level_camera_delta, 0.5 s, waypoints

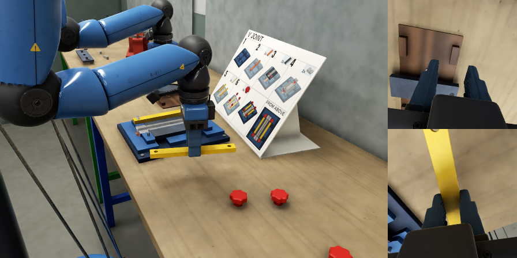R 2 376 638, 1 100 0, 15 0 -99, 22. L -103 342 1073, 0 100 0, -90 0 -44, 37. Base. Camera 1303, 0 45 89, 100 -1 0

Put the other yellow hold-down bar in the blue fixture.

R465488627500473500478 L500500500 B500500500
